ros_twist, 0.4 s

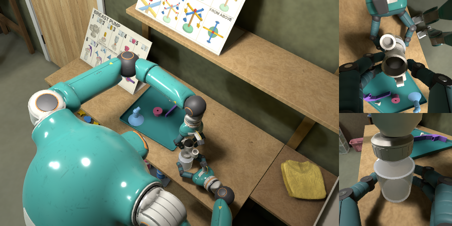R 362 -108 45, 28 91 -31, 96 -29 0, 55, tips 0 -37 145, 12 35 147, -12 35 146. L 362 -101 166, 0 -1 -100, -87 50 -1, 35, tips 0 26 145, 12 -26 146, -12 -26 146. Base. Camera -212 -392 1176, 51 35 -79, 62 -78 6

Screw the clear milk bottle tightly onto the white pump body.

right_twist: {linear: {x: 0.000, y: 0.000, z: 0.000}, angular: {x: 0.00, y: 0.00, z: 0.00}}
right_gripper: {position: 0.059}
right_thumb: {thumb_x: 0.000, thumb_y: -0.071, thumb_z: 0.018}
right_index: {index_x: 0.000, index_y: 0.063, index_z: 0.013}
right_middle: {middle_x: 0.000, middle_y: 0.060, middle_z: 0.013}
left_twist: {linear: {x: 0.001, y: 0.002, z: -0.001}, angular: {x: -0.01, y: -0.01, z: -1.84}}
left_gripper: {position: 0.020}
left_thumb: {thumb_x: 0.000, thumb_y: 0.000, thumb_z: 0.000}
left_index: {index_x: 0.000, index_y: 0.000, index_z: 0.000}
left_middle: {middle_x: 0.000, middle_y: 0.000, middle_z: 0.000}
cmd_vel: {linear: {x: 0.000, y: 0.000}, angular: {z: 0.000}}
